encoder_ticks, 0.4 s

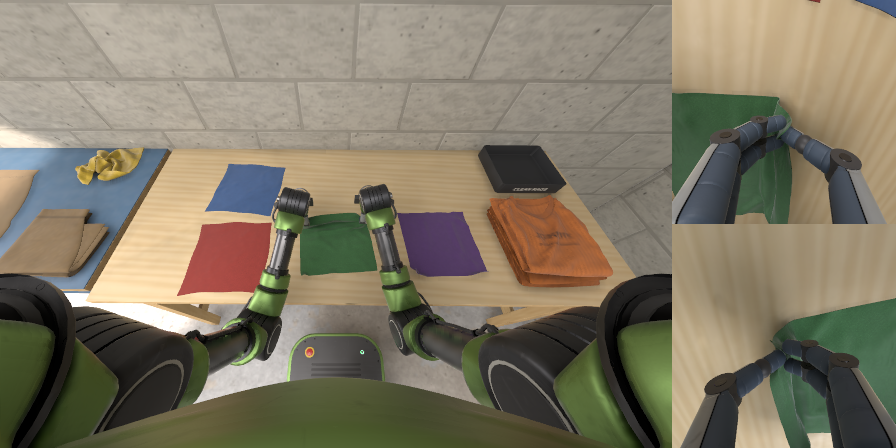R joints -16 9 108 -12 -75 -164, 573 -106 66, 8 1 -100, -100 2 -8, 0, tips 0 -7 142, 12 7 144, -12 6 144. L joints -15 8 111 -14 -76 -163, 563 118 66, 8 1 -100, 100 6 8, 0, tips 0 5 141, 12 -6 144, -12 -7 144. Torso joints 580. Base. Head 0 58. Camera 103 0 771, 53 0 -85, 0 -100 0
1868,2155,3282,1914,1196,182,0,0,-7,142,12,7,144,-12,6,144,1873,2135,3306,1893,1188,193,0,0,5,141,12,-6,144,-12,-7,144,580,0,0,2048,2048,2707

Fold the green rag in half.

1843,2023,3440,1873,1284,204,0,0,10,133,12,-6,138,-12,-7,138,1812,2005,3458,1800,1265,263,0,0,-9,134,12,6,139,-12,6,138,580,0,0,2048,2048,2707
